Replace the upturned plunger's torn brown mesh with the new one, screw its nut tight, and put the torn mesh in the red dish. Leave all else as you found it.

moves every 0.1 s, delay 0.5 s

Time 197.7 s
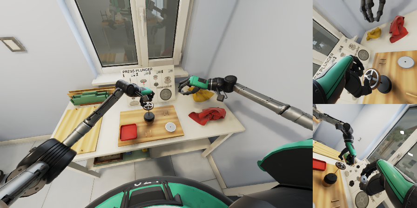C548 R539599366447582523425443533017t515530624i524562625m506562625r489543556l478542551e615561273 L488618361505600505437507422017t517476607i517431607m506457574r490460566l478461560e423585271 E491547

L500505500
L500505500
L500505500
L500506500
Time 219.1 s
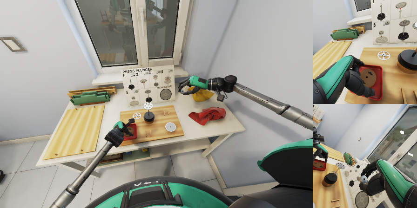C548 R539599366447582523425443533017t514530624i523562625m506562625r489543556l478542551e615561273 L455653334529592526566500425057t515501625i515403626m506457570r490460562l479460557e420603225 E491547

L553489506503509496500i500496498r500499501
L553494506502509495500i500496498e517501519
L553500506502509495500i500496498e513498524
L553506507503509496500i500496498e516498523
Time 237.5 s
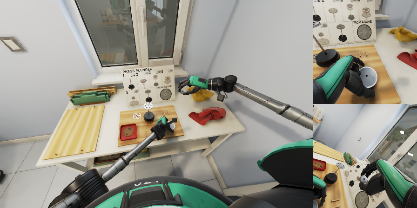C548 R539599366447582523425443533017t515530624i524563626m506562626r489543556l478542551e615561273 L524661346555582515532496405058t515503624i515404626m506456575r490460566l478461559e449601254 E491547

L500500500
hold
hold
Lt500494500i500507500
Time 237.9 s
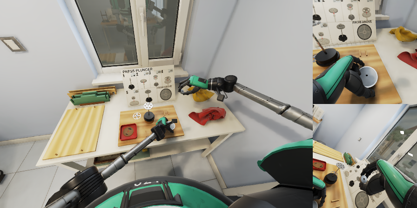C548 R539599366448582523425443533017t515530624i524563626m506562626r489543556l478542551e615561274 L523662347555582516532497405058t515503624i516403626m506456575r490460566l478461559e449600255 E491547

Li500508500
Lt500494500i500508501
Lt500494500i500507501
Lt500494500i500507500
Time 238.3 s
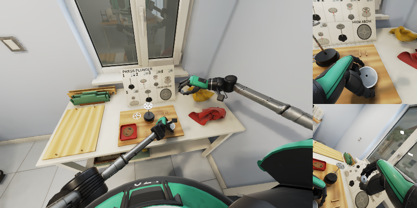C548 R539599366447582523425443533017t515530624i524563626m506562626r489543556l478542551e615561273 L524662346555582515532496405057t515503624i515404625m506456575r490460566l478461559e449601255 E491547

Lt500496500i500505500m500500499
Lt500492500i500508500m500500497r500499498l501499498
Lr500500497
Lt500491500i500509500m500500497r500500497l501500497
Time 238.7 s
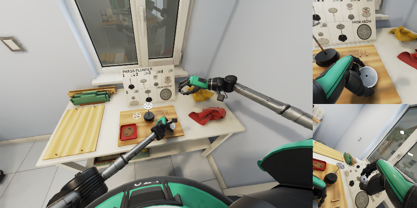C548 R539599366447582523425443533017t515530624i524563626m506562626r489543556l478542551e615561273 L523661346555582515532496405048t515497624i515411625m506456575r490460566l478461559e449601255 E491547

Lm500500497r500500497l500500498
hold
Lm500500497r500500497l500500498
hold
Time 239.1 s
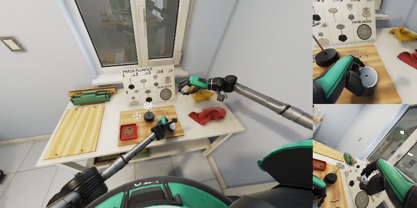C548 R539599366447582523425443533017t515530624i524563626m506562626r489543556l478542551e615561273 L523661346555582515532496405046t515495624i515412625m506456573r490460565l479461558e449601255 E491547

Lm500500497r500500497l501499498
L500497500
L500494500m500500497r500499498l500499498
L500490500
L499487500
L498484500i501509500m500499500r500498499
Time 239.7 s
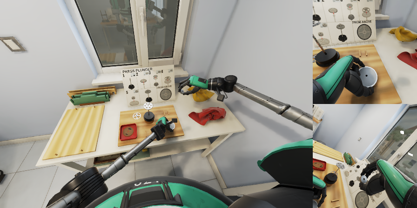C548 R539599366447582523425443533017t515530624i524563626m506562626r489543556l478542551e615561273 L523661346555582515532496405046t515495624i515412625m506456568r490460560l479460554e449601255 E491547

L496478500
L493466501501500500500
L488456501e481499501
L485451501501499500500e479497503
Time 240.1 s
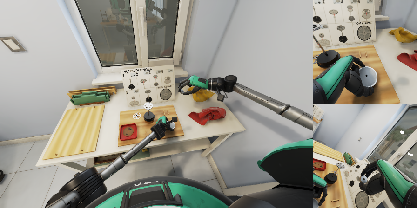C548 R539599366447582523425443533017t515530624i524563626m506562626r489543556l478542551e615561273 L524659346555582515532496405046t515495624i514412625m506456564r490459558l478459552e448601255 E491547

Rt500511496m499494497 L483449502e479496505
L482448502
L481450502501501500500
L479454504
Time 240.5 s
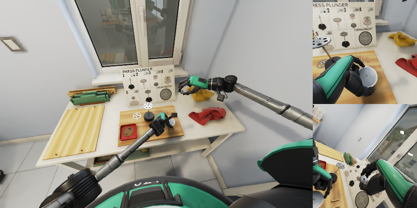C548 R539599366447582523425443533017t515530624i524563626m506562626r489543556l478542551e615561273 L521647346555582516532497405046t515495624i515412625m506455565r490458557l478459552e444601254 E491547

L474461508501500500500
L466474515
L460487520e476490506
L457496523501500500500e475489504
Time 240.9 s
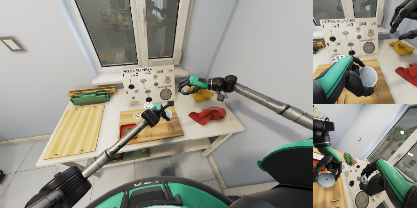C548 R539599365447582523425443533017t514530623i524562626m505562625r489543556l478542551e615561273 L514626347555582517533498406046t515495624i515412625m506455565r490457557l478459552e436600255 E491547

L460502521
L471507515
L483510509
L493510503
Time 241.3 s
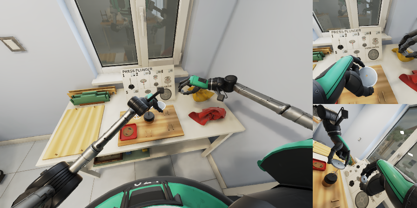C548 R539599366447582523425442533017t514530623i524562626m505562625r489543556l478542551e615561273 L502612351555582518533499406046t515495624i515412625m506455565r490457557l478459552e428597258 E491547

L498507501
L500503500
hold
hold
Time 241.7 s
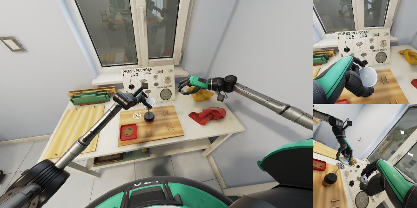C548 R539599366448582523425443533017t514530623i524562626m505562625r490543556l478542551e615561273 L488614358555582519533500405046t515495624i515412625m506455565r490457557l478459552e420593258 E491547

L500500499
hold
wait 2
L500500501
L501501502
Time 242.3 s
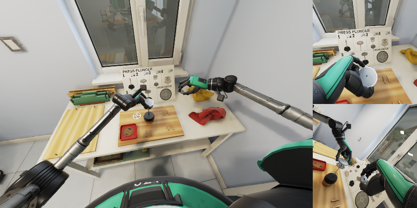C548 R539599366447582523425443533017t514530623i524562626m505562625r489543556l478542551e615561273 L486616359555582519533500405046t515495624i515412625m506455565r490457557l478459552e419594258 E491547

L501502502
L501504501
L501505500
L500505499
L500505499
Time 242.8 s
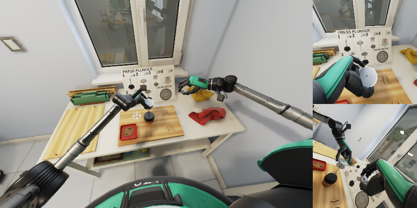C548 R539599366447582523425443533017t514530623i524562626m505562625r490543556l478542551e615561273 L486616359555582519533500406046t515495624i515412625m506455565r490457557l478459552e419594258 E491547

L500505500
L500505500
L500505500
L500506500
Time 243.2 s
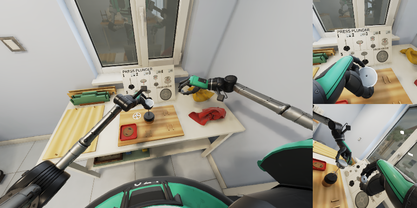C548 R539599366447582523425443533017t514530623i524562626m505562625r489543556l478542551e615561273 L487618360555582519533500405046t515495624i515412625m506455565r490457557l478459552e420594258 E491547

L500506500
L500505499
L500504499
L500503500
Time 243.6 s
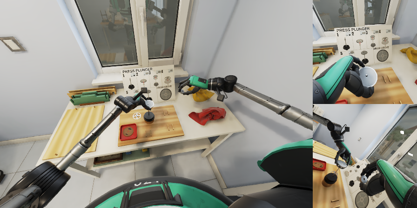C548 R539599366447582523425443533017t514530623i524562626m505562625r489543556l478542551e615561273 L487620360555582519533500405046t515495624i515412625m506455565r490457557l478459552e420594257 E491547

Rt502511498i499494498 L500502500
L500502500
hold
L500501499t501492500
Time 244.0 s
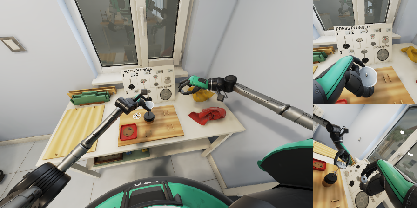C548 R539599366447582523425443533017t514530623i524562626m505562625r489543556l478542551e615561273 L487623360555582519533500405046t515495624i515412625m506455565r490457557l478459552e421595257 E491547

hold
hold
L500501500
Lt501492500
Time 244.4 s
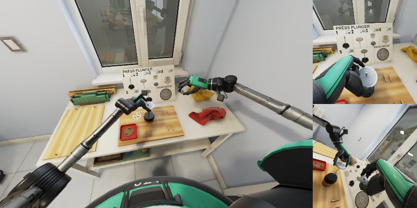C548 R539599366447582523425443533017t515530624i524562625m505561625r489543556l478542551e615561273 L487624360555582519533500406046t515495624i515412625m506455565r490457557l478459552e421595257 E491547

Lt501493501i500506501
Lt501500502i500498502m500501502r500500501
Lt500508501i500492501m500501505r500502503l500500502
Rm501496498 L500500500t500511500i500484498m500501508r500503504
Lt499515498i501488498m500500507r500501506l500501505
Lt499510498i501491498l500501503
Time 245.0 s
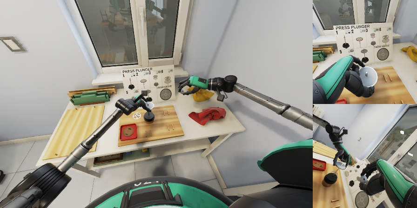C548 R539599366447582523425443533017t515530624i524562625m505561625r489543556l478542551e615561273 L487624360555582519533500406046t516495624i515413625m506455565r490457557l478459552e421595256 E491547

Lm500500502r500500504
Ll500500502
Lt500499500i500501500r500500502l501501503
L500495500t499493501i499507501
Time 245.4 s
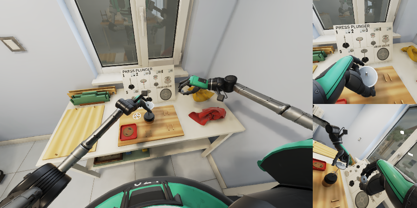C548 R539599366447582523425443533017t515530624i524562625m506562625r490543556l478542551e615561273 L487624360555582519533500406061t516505625i515400625m506457571r490460561l478459554e421595256 E491547

L500489500t499488501i499511501
L499483500t500487500i500514498
L500479500t500488495i500514492
L498481500500501501500t500488488i500514485
L495487500501503502500t501488484i501511486e490493505
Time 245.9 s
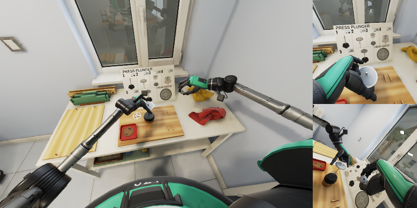C548 R539599366447582523425443533017t515530624i524562625m507562625r489543556l478542551e615561273 L487624360555582519533500406071t515512623i516395624m506457574r490460566l478461558e421595256 E491547

L487492501502507504500t501490487i502510491
L479495501502511507500t501489493i501509497
L476500501502514509500t500497499i500500499
L477507502503516510500t500499500i500501500
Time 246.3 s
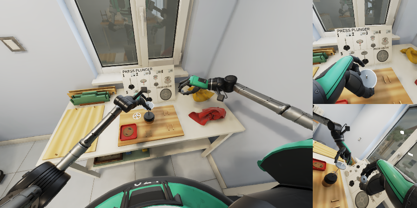C548 R539599366447582523425443533017t515530624i524562625m507562625r489543556l478542551e615561273 L487618360555582519533500406047t515496623i515413622m506457574r490460566l479461560e420594257 E491547

L482516505503517510500t500498500i500502500
L487523507503517510500
L490527507503516510500t500496499
L490528507503516510500t500498499i500502499
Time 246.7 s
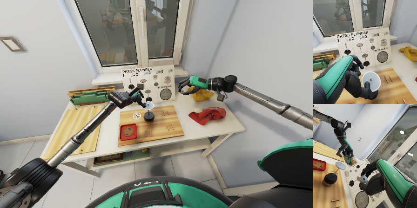C548 R539599366447582523425443533017t515530624i524562625m507562625r489543556l478542551e615561273 L482614360551585516524504403025t516482607i517427608m506457574r490460566l479461560e414590259 E491547

L491528508504516511500t500500499i500501500
L492528508504516511500i500502500
L492528507503517511500t501498499i501503499m500500498r500500498l500499498
L491527507503517510500t501499500i500499500m499500500r499500500l500499500
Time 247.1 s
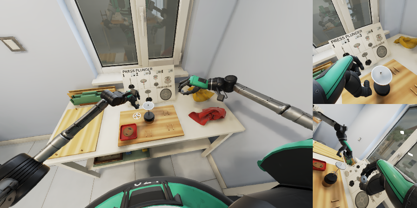C548 R539599366448582523425443533017t515530624i524562625m507562625r489543556l478542551e615561273 L474620361541591508498510400020t516479607i517429608m506457574r490460566l479461560e408585261 E491547

L491528507504516510500m500500501
L491529507504516511500t500500501m500500501r500500501l500501501
L492528507503516511500
Rt502512496m499495499 L493527506503514509500
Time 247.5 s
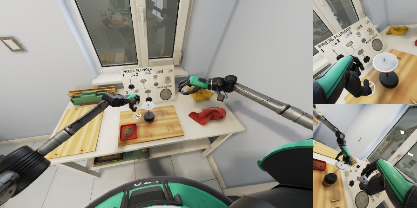C548 R539599366448582523425443533017t515530624i524562625m507562625r490543556l478542551e615561273 L470633364528596504473512404018t516477606i517431608m506457574r490460566l479461560e409582265 E491547

L495526504502510507500
L497525501501507505500
L498519500
L499513500
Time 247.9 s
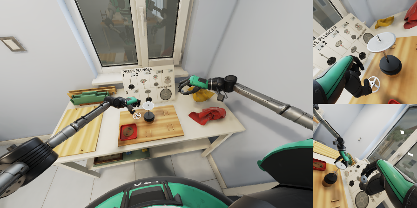C548 R539599366448582523425443533017t515530624i524562625m507562625r490543556l478542551e615561273 L466645367514599504449511414017t517476606i517430608m506457574r490460566l479461560e413580271 E491547

L500506500
L500502500
hold
hold
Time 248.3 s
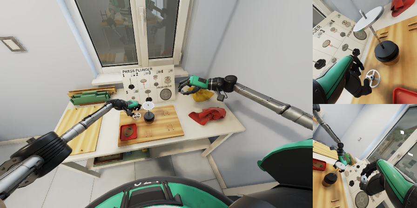C548 R539599366448582523425443533017t515530624i524563625m506562626r489543556l478542551e615561273 L463656369505600505435507424017t517476607i517430608m506457574r490460566l479461560e421581275 E491547

hold
L500500499
L501501499
L502503498501500500500
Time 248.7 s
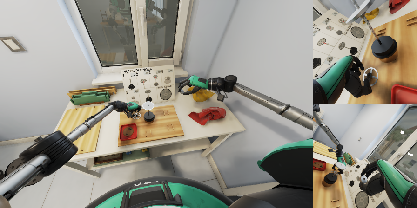C548 R539599366447582523425443533017t515530624i524563625m506562626r490543556l478542551e615561273 L463660370504600505435507425017t517476607i517430608m506457574r490460566l479461560e424582276 E491547

L502504499
L501504499
L501504500
L500505500
L500505500
L500505499
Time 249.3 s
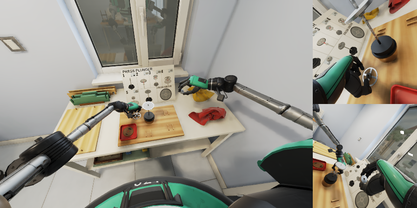C548 R539599366447582523425443533017t515530624i524563625m506562626r489543556l478542551e615561273 L463661369504600505435507425017t517476607i517430608m506457574r490460566l479461560e424582275 E491547

L500505499
L500505500
Rt501511497i498493498 L500506500
L500505500
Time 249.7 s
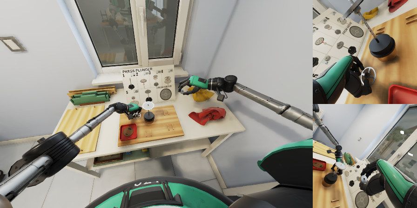C548 R539599366447582523425443533017t515530624i524563625m506562626r489543556l478542551e615561273 L464663369504600506435507425017t517476607i517430608m506457574r490460566l479461560e426582276 E491547

L500499500
hold
hold
hold
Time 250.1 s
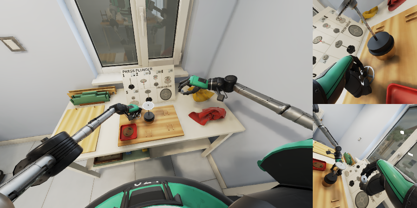C548 R539599366447582523425443533017t515530624i524563625m506562626r489543556l478542551e615561273 L463665369505600506435507425017t517476607i517430608m506457574r490460566l479461560e428583276 E491547

hold
hold
Lt500498500i500502500
L499500500t500495500i500505500
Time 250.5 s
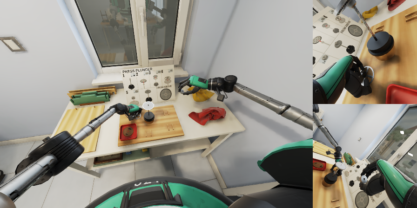C548 R539599366447582523425443533017t515530624i524563625m506562626r489543556l478542551e615561273 L464665369504600506435507425017t517476606i517430608m506457574r490460566l479461560e429583276 E491547

hold
Li501505500
Li501505500
Lt500499500i500505500
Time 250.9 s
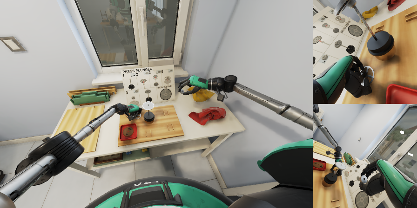C548 R539599366447582523425443533017t515530624i524563625m506562626r489543556l478542551e615561273 L464665369504600506435507425017t517476606i517430608m506457574r490460566l479461560e429583276 E491547

Lt500498500i500505500
Rt500511497i499493498m500494497 Lt501497500i500500499
L500500500t500500499i500502499
L500501500t501497498i501504498m500500498r500500498l500499498
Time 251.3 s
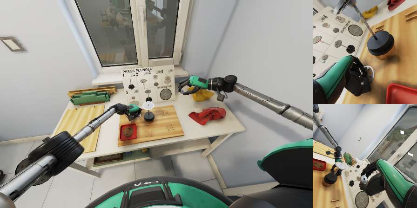C548 R539599366447582523425443533017t515530624i524563625m506562626r489543556l478542551e615561273 L463666369504600506435507425009t517471606i518436608m506457574r490460566l479461560e429583276 E491547

Lt500496497i501507497m500500497r500500497l501500497
L500501500t501495498m500500497l501499497
Lt500495498i501507497m500500497r500500497l501499497
Lm500500497r500500497
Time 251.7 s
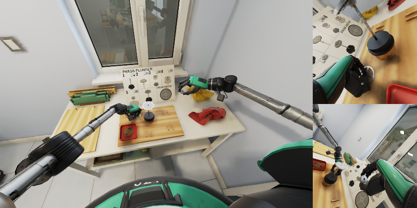C548 R539599366447582523425443533017t515530624i524562625m506562625r489543556l478542551e615561273 L463665369504600506435507425007t517469607i518438608m506457574r490460566l479461560e429583276 E491547

Lm500500497r500500497l500500498
Lm500500497r500500497l500500498
hold
Lm500500497r500499497l500499498
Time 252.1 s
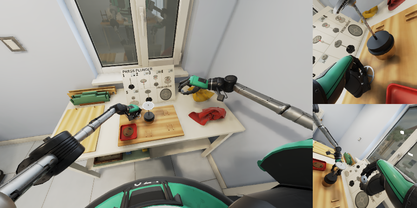C548 R539599366447582523425443533017t514530624i524562625m506562625r490543556l478542551e615561273 L463666369505600506435507425006t518469606i518439607m506457571r490460563l479461557e429583276 E491547

hold
L500500500
L500497500m500499498r499499498l500499499
L501494500
L501488499
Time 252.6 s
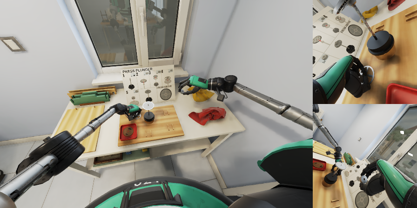C548 R539599366447582523425443533017t514530624i524562625m506562625r489543556l478542551e615561273 L463666369505600506435507425005t518468606i518439608m506457567r490460559l479460553e429583277 E491547

L500481498
L501469497
L503456495
L504448493
